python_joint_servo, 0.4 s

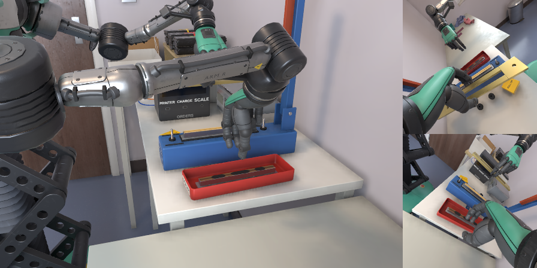R joints 69 58 -59 76 110 -85 -77, 518 -304 133, 1 0 -100, 1 100 0, 30, tips 15 24 124, 24 70 125, 6 69 125, -10 40 66, -21 40 59. L joints 67 17 -43 78 78 -90 -43, 534 6 185, 0 0 -100, -1 100 0, 34, tips 16 -23 124, 24 -72 126, 7 -72 125, -11 -43 56, -22 -42 51. Torso joints 260. Base. Camera 322 -802 406, 22 88 -42, 97 -25 -1
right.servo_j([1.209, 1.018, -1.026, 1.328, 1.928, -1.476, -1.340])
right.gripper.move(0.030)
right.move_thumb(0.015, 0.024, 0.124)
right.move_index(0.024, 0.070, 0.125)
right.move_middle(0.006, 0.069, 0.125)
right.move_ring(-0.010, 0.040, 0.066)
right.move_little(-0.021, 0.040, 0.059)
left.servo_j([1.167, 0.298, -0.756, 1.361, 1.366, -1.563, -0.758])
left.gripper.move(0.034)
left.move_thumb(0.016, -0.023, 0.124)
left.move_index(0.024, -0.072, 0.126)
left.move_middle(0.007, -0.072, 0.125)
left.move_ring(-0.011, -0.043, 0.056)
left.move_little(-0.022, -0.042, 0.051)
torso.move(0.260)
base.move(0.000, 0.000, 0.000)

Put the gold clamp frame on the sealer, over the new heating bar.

right.servo_j([1.214, 1.053, -1.018, 1.258, 1.954, -1.533, -1.427])
right.move_index(0.024, 0.071, 0.125)
right.move_ring(-0.010, 0.040, 0.065)
left.servo_j([1.167, 0.111, -0.841, 1.179, 1.267, -1.425, -0.768])
left.gripper.move(0.019)
left.move_thumb(0.019, -0.054, 0.113)
left.move_index(0.022, -0.053, 0.121)
left.move_middle(0.006, -0.060, 0.121)
left.move_little(-0.022, -0.042, 0.050)
